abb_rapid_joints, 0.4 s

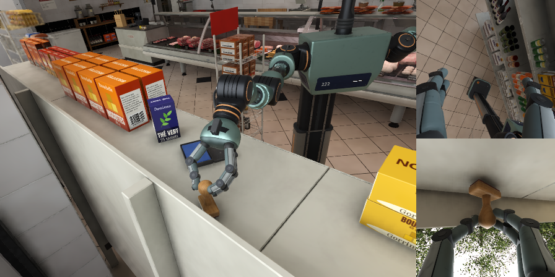R joints 81 28 36 4 -62 -89, 798 -598 342, 75 -36 -56, 43 90 0, 21, tips 0 -19 145, 12 20 146, -12 19 146. L joints 46 114 94 -55 110 -56, 310 504 499, 41 -14 -90, 36 -88 30, 126, tips 0 75 145, 12 -74 147, -12 -74 147. Torso joints 887. Camera 1176 -560 697, -84 -5 -54, 1 99 -10
T_ROB_R: MoveAbsJ [81.0,27.8,36.1,4.3,-61.7,-89.3], vmax, fine, tool0;
T_ROB_R: g_MoveTo 21.4;
T_ROB_R: Set_thumb [0.0,-18.7,145.0];
T_ROB_R: Set_index [11.5,20.1,146.3];
T_ROB_R: Set_middle [-11.5,19.4,146.2];
T_ROB_L: MoveAbsJ [46.5,114.5,93.7,-55.4,109.6,-56.3], vmax, fine, tool0;
T_ROB_L: g_MoveTo 126.1;
T_ROB_L: Set_thumb [0.0,75.2,145.4];
T_ROB_L: Set_index [11.5,-74.1,146.5];
T_ROB_L: Set_middle [-11.5,-74.1,146.5];
Set_torso [886.6];

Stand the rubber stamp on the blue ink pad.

T_ROB_R: MoveAbsJ [72.0,34.7,59.8,12.1,-77.8,-87.8], vmax, fine, tool0;
T_ROB_R: g_MoveTo 6.5;
T_ROB_R: Set_thumb [0.0,1.8,136.0];
T_ROB_R: Set_index [11.5,3.1,140.2];
T_ROB_R: Set_middle [-11.5,2.9,140.1];
T_ROB_L: MoveAbsJ [46.6,114.5,93.8,-55.4,109.6,-56.2], vmax, fine, tool0;
